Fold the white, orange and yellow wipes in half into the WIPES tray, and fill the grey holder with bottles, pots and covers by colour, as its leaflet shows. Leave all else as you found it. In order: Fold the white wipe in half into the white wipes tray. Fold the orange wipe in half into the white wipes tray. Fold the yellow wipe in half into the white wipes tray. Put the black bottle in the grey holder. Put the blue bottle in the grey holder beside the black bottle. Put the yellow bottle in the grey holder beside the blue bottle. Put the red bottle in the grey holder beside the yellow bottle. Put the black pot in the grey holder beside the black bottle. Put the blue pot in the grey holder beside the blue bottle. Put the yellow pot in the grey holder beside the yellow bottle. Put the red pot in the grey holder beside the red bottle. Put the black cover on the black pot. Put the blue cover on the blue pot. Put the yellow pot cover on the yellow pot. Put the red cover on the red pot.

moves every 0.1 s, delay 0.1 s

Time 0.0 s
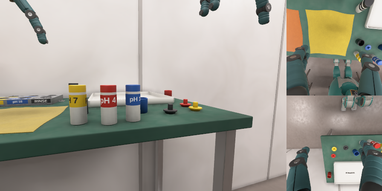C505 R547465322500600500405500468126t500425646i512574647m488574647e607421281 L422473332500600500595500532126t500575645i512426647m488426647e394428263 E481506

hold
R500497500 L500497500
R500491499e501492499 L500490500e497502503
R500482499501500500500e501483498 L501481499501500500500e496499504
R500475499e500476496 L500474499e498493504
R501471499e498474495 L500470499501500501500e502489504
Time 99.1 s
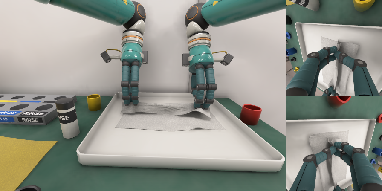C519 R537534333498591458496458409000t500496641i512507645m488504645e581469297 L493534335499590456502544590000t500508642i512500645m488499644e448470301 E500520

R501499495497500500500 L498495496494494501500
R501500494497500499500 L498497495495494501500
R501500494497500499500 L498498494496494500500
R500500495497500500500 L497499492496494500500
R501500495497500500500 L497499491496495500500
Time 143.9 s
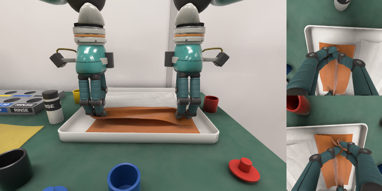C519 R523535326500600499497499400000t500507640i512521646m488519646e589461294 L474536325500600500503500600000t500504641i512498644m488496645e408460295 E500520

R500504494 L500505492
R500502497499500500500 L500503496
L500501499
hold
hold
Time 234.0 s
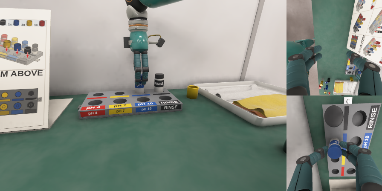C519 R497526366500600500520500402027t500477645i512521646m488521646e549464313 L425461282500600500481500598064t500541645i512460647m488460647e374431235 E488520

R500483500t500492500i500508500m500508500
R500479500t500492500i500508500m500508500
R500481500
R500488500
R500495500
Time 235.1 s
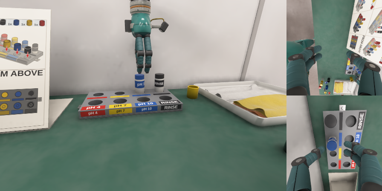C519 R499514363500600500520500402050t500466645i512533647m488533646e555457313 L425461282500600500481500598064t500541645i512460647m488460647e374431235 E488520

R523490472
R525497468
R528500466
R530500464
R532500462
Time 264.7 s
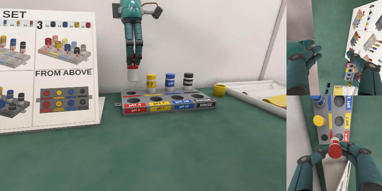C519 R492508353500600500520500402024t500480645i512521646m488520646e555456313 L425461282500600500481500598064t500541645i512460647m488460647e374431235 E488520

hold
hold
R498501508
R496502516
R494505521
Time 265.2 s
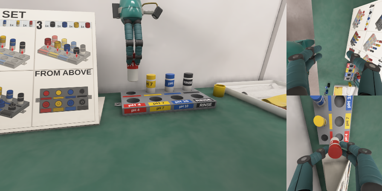C519 R492508354500600500520500402024t500480645i512521646m488520646e554456313 L425461282500600500481500598064t500541645i512460647m488460647e374431235 E488520

R493507522
R494510519
R496512514
R498515508
R499516503
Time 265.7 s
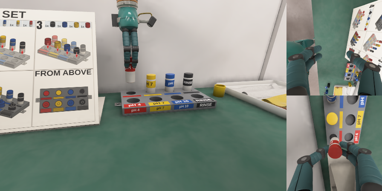C519 R489512364500600499520499402024t500480645i512521646m488520646e541459311 L425461282500600500481500598064t500541645i512460647m488460647e374431235 E488520

R500516501
R500514500
R500509500
R500503500
hold
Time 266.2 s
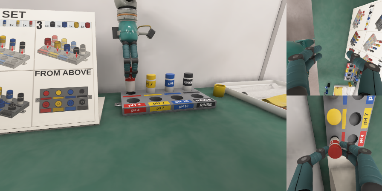C519 R489520365500600500520500402024t500480645i512521646m488520646e541463311 L425461282500600500481500598064t500541645i512460647m488460647e374431235 E488520

hold
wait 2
R501501500501500499500
R501502500
R501503500500500499500t500510497i500491497m500492498
R500503500500500499500
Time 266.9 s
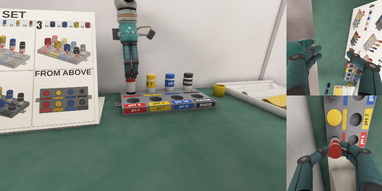C519 R489520365501600501520500402024t500480645i512521646m488520646e541463311 L425461282500600500481500598064t500541645i512460647m488460647e374431235 E488520

R500503500
R500503500
R500503500
R500503500
R500503500
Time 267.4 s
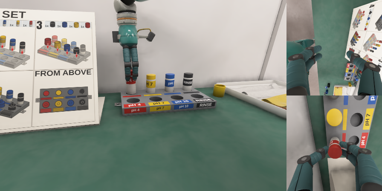C519 R489522365502600501520500402024t500479645i512521646m488520646e541464311 L425461282500600500481500598064t500541645i512460647m488460647e374431235 E488520

R500503500
R500504500
R500505500
R500506500
R500507500
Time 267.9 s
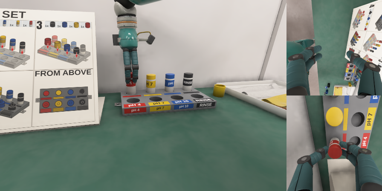C519 R489524365502600501520500402024t500479645i512521646m488520646e541465311 L425461282500600500481500598064t500541645i512460647m488460647e374431235 E488520

R500507500
R500505500
R500503500
hold
hold
R499502500t500505499i500496499m500496499
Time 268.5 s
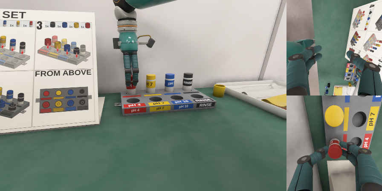C519 R489526365501600501520500402024t500480645i512521646m488520646e541466311 L425461282500600500481500598064t500541645i512460647m488460647e374432235 E488520

R499501500t500499500i500500501m500500501
R500501500t500498500i500501500m500502500
R500500500t500497500i500503500m500503500
R500492500t500497500i500504500m500504500
R500483500t500492500i500508500m500508500
R500478500t500492500m500508500
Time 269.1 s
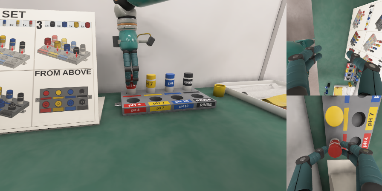C519 R489524365502600501520500402032t500475646i512525647m488524647e541465311 L425461282500600500481500598064t500541645i512460647m488460647e374432235 E488520

R500480500i500505500
R500488500
R500496500
hold
hold
R504496497t500496500i500504500m500504500
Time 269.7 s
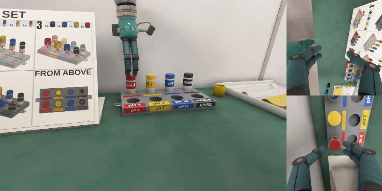C519 R489517365501600501520500402045t500468646i512530647m488531647e540461311 L425461282500600500481500598064t500541645i512460647m488460647e374431235 E488520

R509492494t500493500i500508500m500507500
R512489493i500507500
R513489492t500496500
R513489491
R515490490
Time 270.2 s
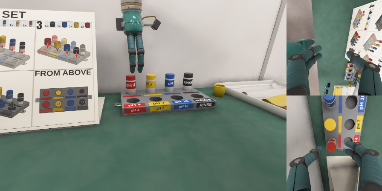C519 R494513362502600501520501402058t500462646i512537647m488537647e549459312 L425461282500600500481500598064t500541645i512460647m488460647e374431235 E488520

R517493490
R518496489
R518499488499502500500
R519500487499503500500
R521501486500505500500
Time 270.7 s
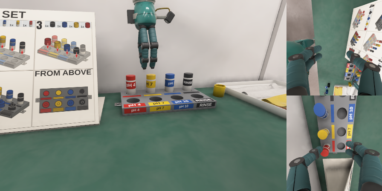C519 R503510356502600501519501402060t500461646i512538647m488538647e562457313 L425461282500600500481500598064t500541645i512460647m488460647e374431235 E488520

R523501486500507500500
R524501485500509500500
R524501485499511500500
R524502484499512501500
R525502484499513501500
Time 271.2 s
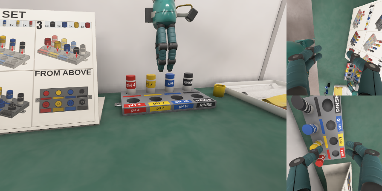C519 R515510348502600501505501400060t500461646i512538647m488538647e578456310 L425461282500600500481500598064t500541645i512460647m488460647e374431235 E488520

R526502484500514500500
R527503483500515500500
R527503483500516500500
R527503483499516500500
R526503483499515500500
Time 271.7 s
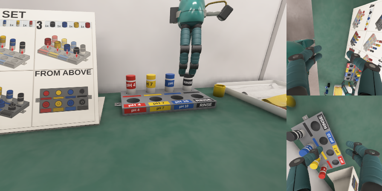C519 R529512339501600501478501403060t500461646i512538647m488538647e594456304 L425461282500600500481500598064t500541645i512460647m488460647e374432235 E488520

R526503483499514500500
R527503483500513500500
R527503483500512501500
R526504483500510501500
R525504484499509500500
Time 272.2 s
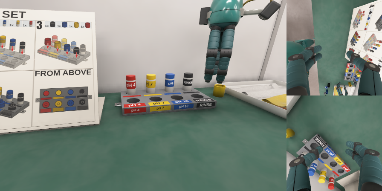C519 R543513330500600500454500411060t500461646i512538647m488538647e609454294 L425461282500600500481500598064t500541645i512460647m488460647e374431235 E488520

R524504485499506500500
R523504485500504500500
R522504485
R522504486
R521505487499500500500
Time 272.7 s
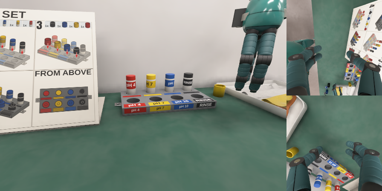C519 R556516321500600501444500417060t500461646i512538647m488538647e620452283 L425461282500600500481500598064t500541645i512460647m488460647e374432235 E488520

R519505488
R518506488
R517506489
R516506490
R515506490
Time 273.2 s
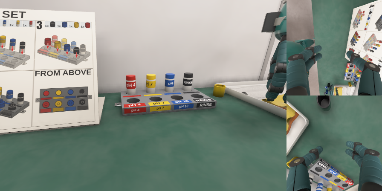C519 R566519314500600500444500417060t500461646i512538647m488538647e626449272 L425461282500600500481500598064t500541645i512460647m488460647e374431235 E488520

R514505491
R512505493
R506503496
hold
R500500500
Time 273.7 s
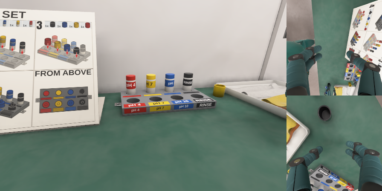C519 R572521310500600500445500417060t500461646i512538647m488538647e629447265 L425461282500600500481500598064t500541645i512460647m488460647e374432235 E488520

hold
B499499500
B497495500
B493488500
B488480501
B484473501
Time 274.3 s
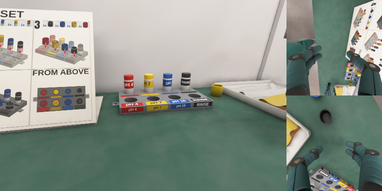C519 R572521310500600500444500417060t500461646i512538647m488538647e629447266 L425461282500600500481500598064t500541645i512460647m488460647e374431235 E488520

B482470501
B482470501
B484473501
B487479501
B492487501
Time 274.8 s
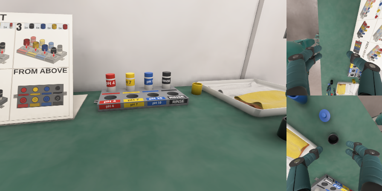C519 R572521310500600500444500417060t500461646i512538647m488538647e628447266 L425461282500600500481500598064t500541645i512460647m488460647e373432236 E488520

hold
hold
hold
hold
hold
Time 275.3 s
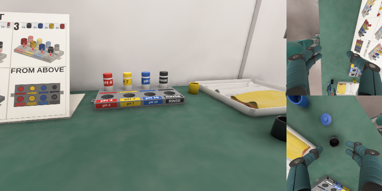C519 R572521310500600500444500417060t500461646i512538647m488538647e630447265 L425461282500600500481500598064t500541645i512460647m488460647e375431235 E488520

hold
hold
R499501500
R500506501
R500513501
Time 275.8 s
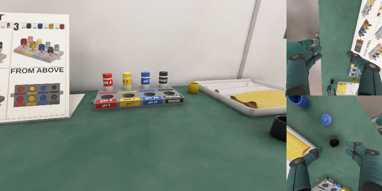C519 R572522310500600500444500417060t500461646i512538647m488538647e630447265 L425461282500600500481500598064t500541645i512460647m488460647e374431235 E488520

R500516502
R499515502t500504500i500496500m500496500
R500513501t500503500i500498500m500497500
R500511500t500503500i500497500m500497500
R500509500t500504500i500497500m500497500
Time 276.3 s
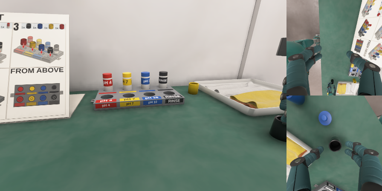C519 R572529311500600500444500417055t500464646i512536647m488535647e629450268 L425461282500600500481500598064t500541645i512460647m488460647e374431235 E488520

R500509500t500508499i500494499m500494499
R500509500t500500499i500499500m500499500
R500509500t500497500m500501500
hold
hold
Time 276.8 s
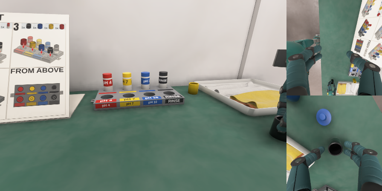C519 R572534311500600500444500417050t500466645i512533646m488533647e629451269 L425461282500600500481500598064t500541645i512460647m488460647e374431235 E488520

Rm500501500
hold
Rt500504500i500496500m500496500
Rt500505500i500495500m500495500
Rt500505500i500495500m500495500
Rt500505500i500495500m500495500
Rt500505500i500495500m500495500
Rt500505500i500495500m500495500
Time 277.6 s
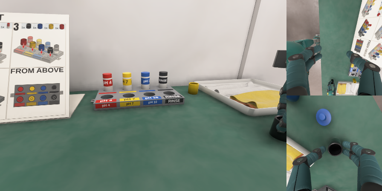C519 R572534311500600500444500417041t500470645i512528647m488528647e629451269 L425461282500600500481500598064t500541645i512460647m488460647e374431235 E488520

Rt500505500i500495500m500495500
Rt500505500i500495500m500495500
Rt500502499i500499499m500498499
Rt500506498i500496498m500496498
Rt500510497i500493498m500493498
Rt500511497i500492498m500492498
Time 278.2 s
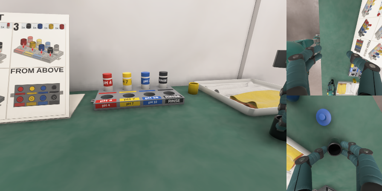C519 R572534311500600500444500417032t500475645i512524646m488524646e629451269 L425461282500600500481500598064t500541645i512460647m488460647e374431235 E488520

Ri500492498m500491498
Ri500492498
hold
Rt500511497
hold
R500499500
R500490500
R499480501
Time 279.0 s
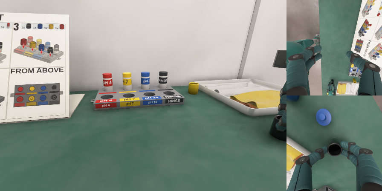C519 R572534311500600500444500417030t500476645i512523646m488523646e629451269 L425461282500600500481500598064t500541645i512460647m488460647e374431235 E488520

R496476504
R492476508
R485477516
R478480524
R474488528
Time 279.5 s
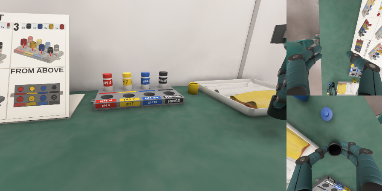C519 R568522315500600500444500417030t500476645i512523646m488523646e627450271 L425461282500600500481500598064t500541645i512460647m488460647e374431235 E488520

R473495528e478509533
R472499529e474508533
R471500531
R470501533
R469501533
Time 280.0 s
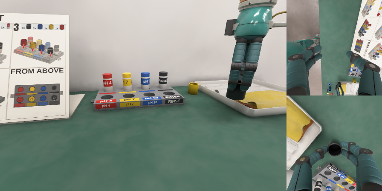C519 R554519330500600499444499417030t500476645i512523646m488523646e615455289 L425461282500600500481500598064t500541645i512460647m488460647e374432235 E488520

R468500533501500500500
R468500533
R470500532
R471500531
R472501529
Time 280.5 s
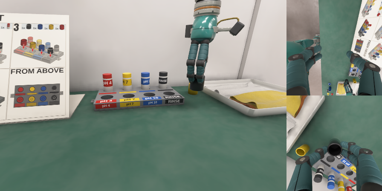C519 R537519348500600499444499417030t500476645i512523646m488523646e597461303 L425461282500600500481500598064t500541645i512460647m488460647e374432235 E488520

R473503528
R476506525
R480510521
R487515514
R494517507
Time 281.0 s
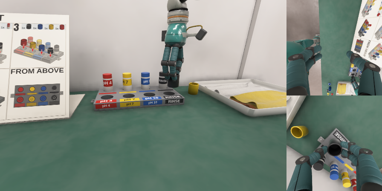C519 R524522363500600499444499417030t500476645i512523646m488523646e577464311 L425461282500600500481500598064t500541645i512460647m488460647e374432235 E488520

R498512502
hold
hold
hold
R501502500
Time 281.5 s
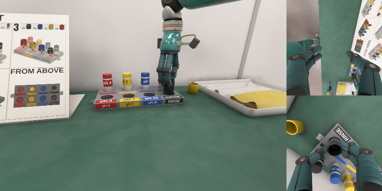C519 R522526364500600500444500417030t500476645i512523646m488523646e575466311 L425461282500600500481500598064t500541645i512460647m488460647e374432235 E488520

R502504500
R502504499
R501503499
R500503500
R500503500
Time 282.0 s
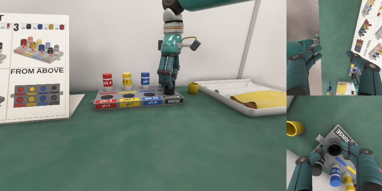C519 R523528364500600500444500417030t500476645i512523646m488523646e575467311 L425461282500600500481500598064t500541645i512460647m488460647e374432235 E488520

R500503500
R500503500
R499505500
R499506500
R500506500
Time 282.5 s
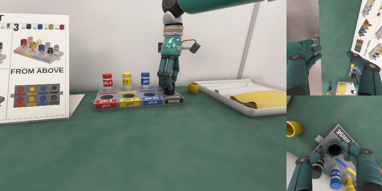C519 R523530364500600500444500417030t500476645i512523646m488523646e575468311 L425461282500600500481500598064t500541645i512460647m488460647e374432235 E488520

R500506500
R500507500
R500506500
hold
R501503500
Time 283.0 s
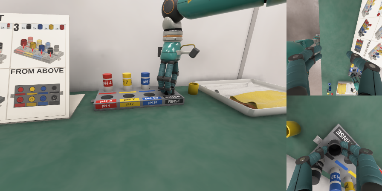C519 R523533364500600500444500417030t500476645i512523646m488523646e575470311 L425461282500600500481500598064t500541645i512460647m488460647e374432235 E488520

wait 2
R500502500t500505498i500496499m500495499
R500501500t500499500i500499500m500499500
Rt500499500i500502500m500502500
R501499500t500498500i500503500m500503500
R501493500t500497500i500504500m500504500
R500485500t500492500i500508500m500508500
R499481500
R500482500
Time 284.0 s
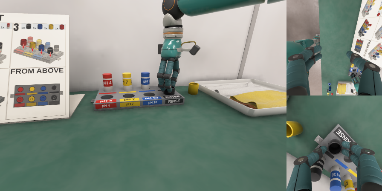C519 R523530364500600500444500417040t500471645i512528646m488528647e575468311 L425461282500600500481500598064t500541645i512460647m488460647e374432235 E488520

R500489500
hold
R500500500
hold
R501499500t500496500i500504500m500504500
R507494496
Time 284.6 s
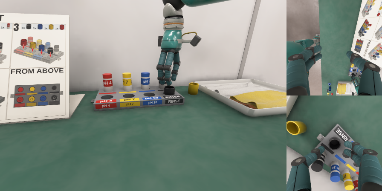C519 R523525364500600500444500417050t500466645i512533646m488533647e575466311 L425461282500600500481500598064t500541645i512460647m488460647e374432235 E488520

R514488492
R520485489
R522485487
R525490485
R527495484
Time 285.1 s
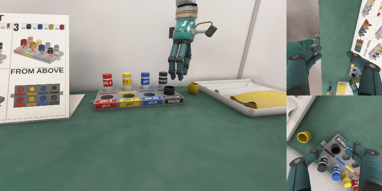C519 R531518359500600500444500417057t500462645i512536646m488537647e585462308 L425461282500600500481500598064t500541645i512460647m488460647e374432235 E488520

R530499482e531492486
R533500481
R535501479
R537501478
R539501478
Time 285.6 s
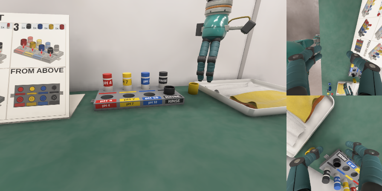C519 R549518348500600501444500417057t500462645i512536646m488537647e602459300 L425461282500600500481500598064t500541645i512460647m488460647e374432235 E488520

R540501477
R540501476
R541502476
R541502476
R541502476
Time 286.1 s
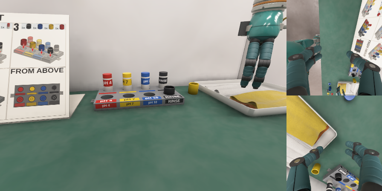C519 R570519336500600501444500417057t500462645i512536646m488537647e620455283 L425461282500600500481500598064t500541645i512460647m488460647e374432235 E488520

R540502477
R539502477
R537502478
R535503479
R533503480
